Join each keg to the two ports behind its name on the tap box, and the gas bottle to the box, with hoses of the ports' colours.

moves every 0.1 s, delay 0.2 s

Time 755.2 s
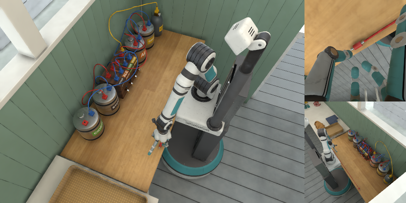C559 R513830374499600491592498461029t500477647i611464631m513518647r486518647l390464632e547676409

R501532504
R501525502
R501514501
R501505501
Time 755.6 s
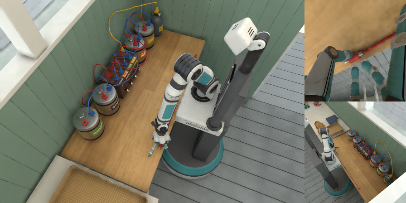C559 R513843375502599488592494461029t500477647i611464631m513518647r486518647l390464632e538683404

hold
hold
Rt500500501i502499498m499498500r501499500l497499497
Rt500504501m497496500r503496500
hold
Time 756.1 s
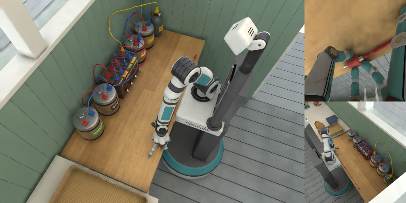C559 R513845375501599488592495461028t500478646i611464631m513518647r487518647l390464632e535685402

Rt500505500m496496500r503496500
Rt500505500m496496500r503496500
Rt500505500m496495500r503496500
Rt500506496m496494496r504495496
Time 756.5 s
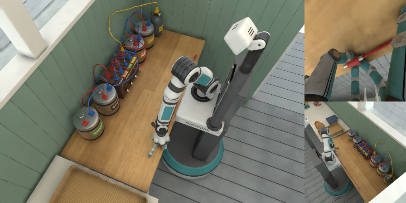C559 R512845375501599488592495461019t500483647i611464631m510514647r489514647l390464632e535685402

Rt500520486i499500501m488484487r512484487l499500499
Rt500532474i496501503m482475477r518476478l502501502
Rt500535471i493502506m482473475r517475477l505502504
Rt500533472i493502505m484473476r515475478l506502505
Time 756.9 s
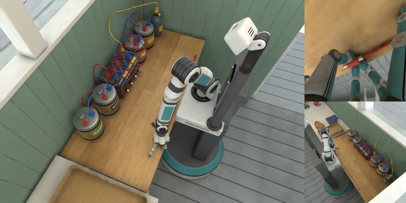C559 R513845375501599488592495461013t500484646i611464631m507512646r493512645l391465633e535685402

Ri494502505l506502504
Ri494502505l506502504
Rt500532473i494502504m485473476
Ri496502503m485472476r514474478l506502504
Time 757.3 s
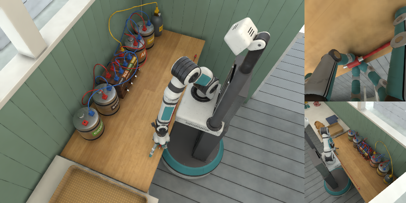C559 R513845375501599488592494461012t500486645i604466637m507512646r494512645l399467639e535685402

Rl492497493
Rl490497491
Rr513474479
Ri497501502l492497493
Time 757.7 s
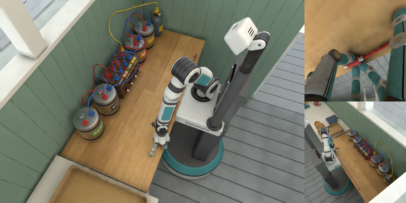C559 R513845375501599489592494462012t500486645i603466637m507512645r494512645l397467636e535685401

hold
hold
Ri498501502
hold
hold
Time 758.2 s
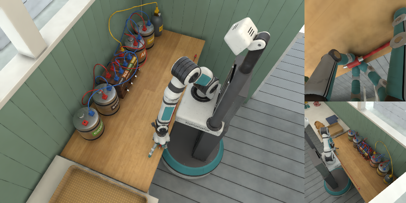C559 R513845375501599489592494462012t500486645i603466637m507512645r493512645l389464630e535685401

hold
R495492502
R489484504
R485479506501500501500
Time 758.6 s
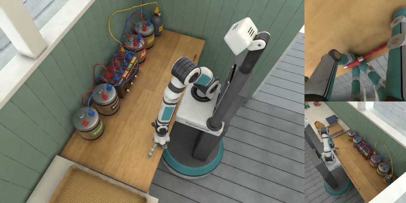C559 R512844375501599489592494462012t500486645i603466638m507512645r493512645l389464630e536685402

R485479507503500502500
R483477507504500503500
R482476507505502504500
R480475508504512503500
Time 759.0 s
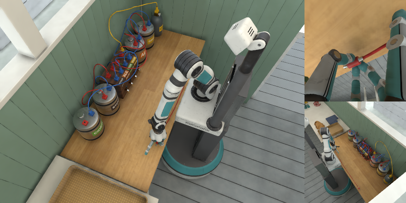C559 R505835378499600492592498461012t500486645i602467639m507512645r493512645l389464630e540680408

R480475508501523502500
R482479507499532501500
R485484506498537500500
R488488504497539500500
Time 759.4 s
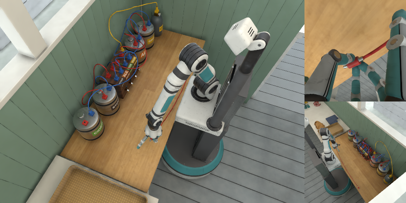C559 R497825381494600495577502436011t500486645i602467639m506512645r494512644l389464630e545676414

R489489504496539500500
R490490504496539500500
R490491504496539500500
R490491504496539500500
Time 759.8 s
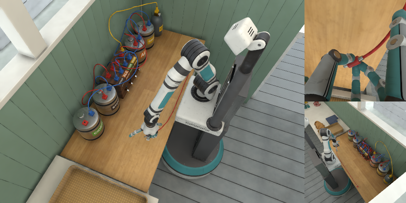C559 R492821383492599494530497405011t500486645i602467639m505512645r494512644l389464630e546675417

R490491504496539499500
R490491503495539499500
R490491503495539499500
R491492504495539499500
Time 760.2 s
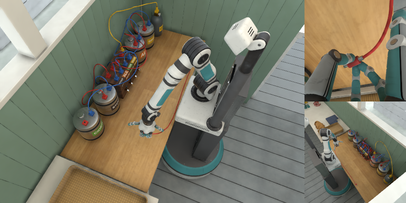C559 R487817384489599494474491404011t500486645i602467639m505512645r494512644l389464630e547674419

R491492504494539499500
R491492503494539499500
R491491503494539499500
R491492503494539499500
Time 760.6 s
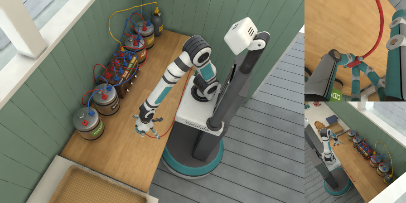C559 R483814385487599493426485435011t500486645i602467639m505512645r494512644l389464630e548673420

R491492504494539499500
R491492504493539499500
R491492503493539499500
R491492503493539499500
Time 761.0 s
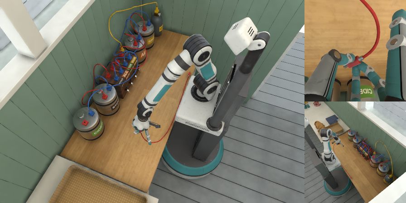C559 R478811387484598492402483487011t500486645i602467639m505512645r494512644l389464630e549673422

R491491504493538499500
R491491504492538498500
R491491503492538498500
R491492503492539499500
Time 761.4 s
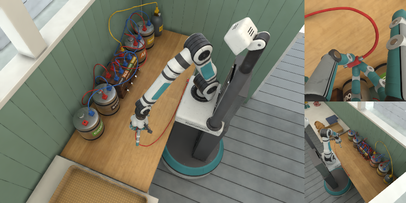C559 R474808388481598492411487543011t500486645i602467639m505512645r494512644l389464630e549672423

R491492504492538499500
R492492504492535499500
R493493503493530499500
R496496501495518499500
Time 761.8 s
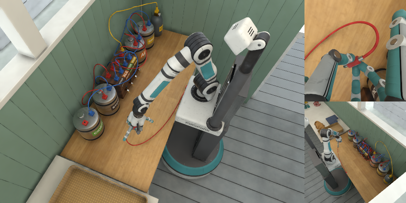C559 R470805389479597491442495581011t500486645i602467639m505512645r494512644l389464630e550672424

hold
hold
R502499501
hold
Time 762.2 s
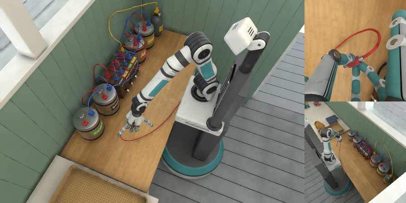C559 R469804389478597491461500592011t500486645i602467639m505512645r494512644l389464630e550672424

hold
B500502500
B500509500
B500521500
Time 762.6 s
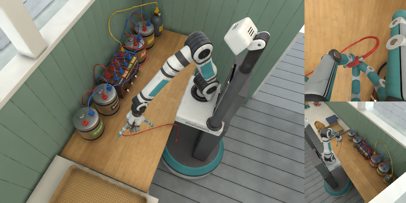C559 R469804389478597491461500592011t500486645i602467639m505512645r494512644l389464630e550672424

B500533499
B499544499
B499551499
B499555499
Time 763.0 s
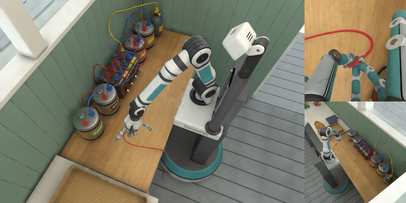C559 R465804381478597490461500592011t500486645i602467639m505512645r494512644l389464630e547672417

B500555499
B499552499
B499546500
B499538500
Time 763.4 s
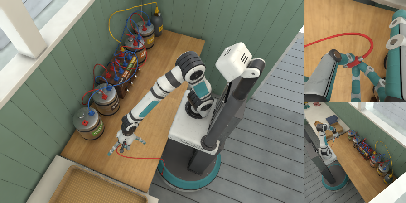C559 R455804356478597491461500592011t500486645i602467639m505512645r494512644l389464630e536672391

B500528500
B500516499
hold
hold
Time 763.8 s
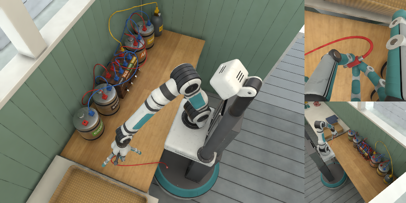C559 R450804345478597491461500592011t500486645i602467639m505512645r494512644l389464630e532672381

hold
hold
hold
hold
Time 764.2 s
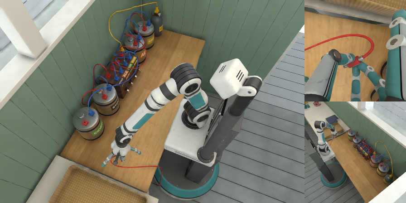C559 R450804346478597491461500592011t500486645i602467639m505512645r494512644l389464630e531672380

hold
hold
hold
hold
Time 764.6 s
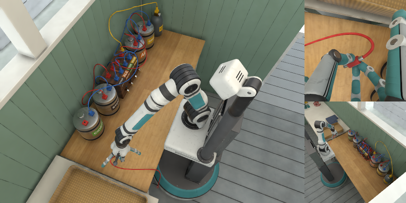C559 R450804345478597491461500592011t500486645i602467639m505512645r494512644l389464630e531672380

hold
hold
hold
hold
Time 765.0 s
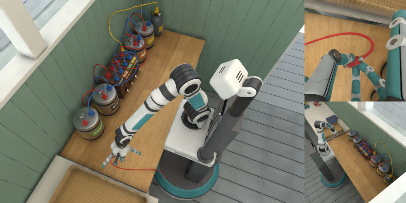C559 R450804345478597491461500592011t500486645i602467639m505512645r494512644l389464630e531672380

hold
hold
hold
hold
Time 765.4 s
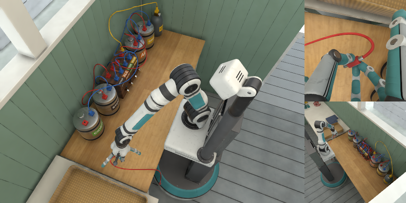C559 R450804345478597491461500592011t500486645i602467639m505512645r494512644l389464630e531672380

hold
hold
R500498501
R495493503498501504500
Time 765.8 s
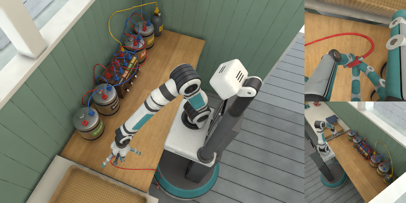C559 R450804345478597491461500592011t500486645i602467639m505512645r494512644l389464630e531672380

R488485506496503509500
R478473512494505516500
R468462516492507522500
R460453521490508528500
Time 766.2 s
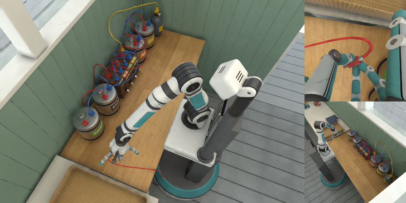C559 R444798348466593487465500594011t500486645i601467639m505512645r494512644l389464630e536670383

R456449524490508531500
R458452530491508532500
R462457535492509531500
R470466535495512526500
